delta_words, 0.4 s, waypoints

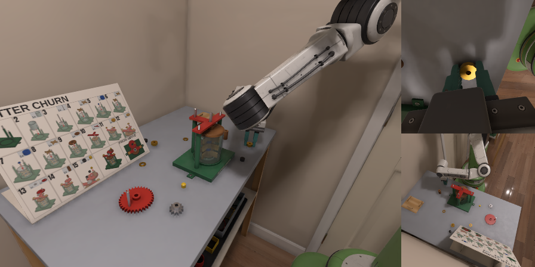R 255 454 804, 0 100 0, 97 0 -24, 27. Base. Camera 472, 3 46 89, 100 -6 0

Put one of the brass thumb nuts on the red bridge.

R left 7 up 34 near 7 ccw 6 close 27 B500500500
